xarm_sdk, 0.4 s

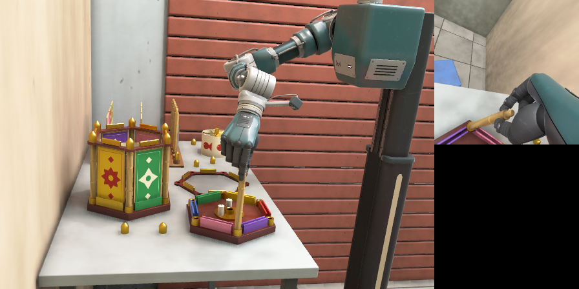R 440 274 172, 4 0 -100, 45 89 2, 4, tips 18 32 124, 18 57 126, 7 45 62, -11 43 56, -22 42 50. Base. Camera 666 1198 514, -17 -95 -28, -99 15 7
arm.set_servo_cartesian([440.4, 273.9, 172.2, 179.1, 2.4, 153.4])
arm.set_gripper_position(37)
arm.move_thumb(17.6, 31.8, 124.0)
arm.move_index(17.8, 56.7, 125.7)
arm.move_middle(6.6, 45.1, 62.5)
arm.move_ring(-10.5, 43.3, 55.6)
arm.move_little(-22.1, 42.0, 50.5)
base.move(0.0, 0.0, 0.0)

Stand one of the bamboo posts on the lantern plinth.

arm.set_servo_cartesian([441.3, 274.5, 172.7, 179.1, 2.4, 153.3])
arm.set_gripper_position(59)
arm.move_thumb(17.5, 30.3, 124.0)
arm.move_index(17.6, 58.8, 125.9)
arm.move_middle(6.6, 45.1, 62.4)
arm.move_ring(-10.3, 42.8, 55.9)
arm.move_little(-21.7, 42.0, 50.4)
base.move(-0.1, 0.0, 0.0)
